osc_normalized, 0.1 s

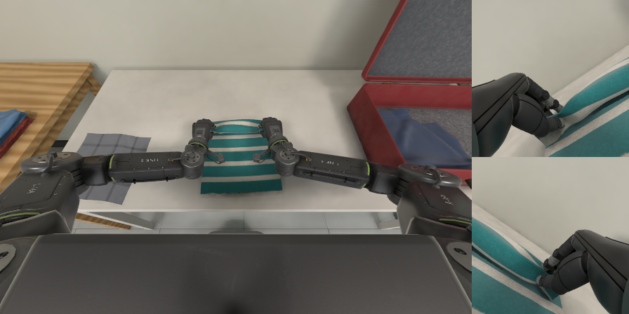R 533 -96 797, 65 21 -73, 74 3 67, 4, tips 14 24 105, 18 40 105, 6 41 107, -11 39 103, -23 40 91. L 526 91 797, 66 -15 -73, -74 -3 -67, 5, tips 14 -24 105, 23 -41 105, 3 -42 107, -11 -39 103, -23 -40 92. Base. Head 0 60. Camera 120 0 1285, 50 0 -87, 0 -100 0

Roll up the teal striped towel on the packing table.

[-0.003, 0.007, 0.020, 0.000, 0.030, 0.001, 1.00, 0.004, -0.008, 0.006, -0.001, 0.011, 0.000, 0.000, 0.000, 0.000, -0.004, 0.010, -0.005, -0.007, 0.006, 0.006, -0.008, -0.013, 0.016, 0.000, 0.016, 0.000, 1.00, 0.000, 0.008, 0.005, 0.003, -0.006, 0.001, -0.003, -0.008, 0.000, 0.004, -0.006, 0.003, 0.000, 0.000, 0.000, 0.000, 0.000, 0.000, 0.000, 0.000]
